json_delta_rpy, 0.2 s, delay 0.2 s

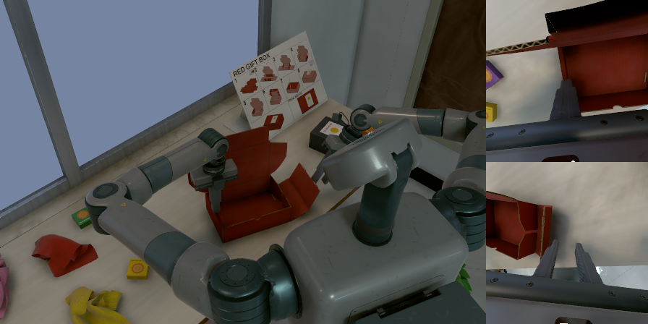R 607 -261 71, 5 45 -89, 0 -89 -45, 35. L 608 105 85, 0 1 -100, 0 -100 -1, 0. Base. Camera -373 414 1233, 68 -28 -68, -38 -93 0

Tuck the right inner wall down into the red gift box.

{"right": {"position": {"x": -1.5, "y": 27.1, "z": -3.6}, "rotation": {"roll": 7.5, "pitch": -3.1, "yaw": -2.9}, "grip": 0.47}, "left": {"position": {"x": 0.0, "y": 0.4, "z": -0.1}}}
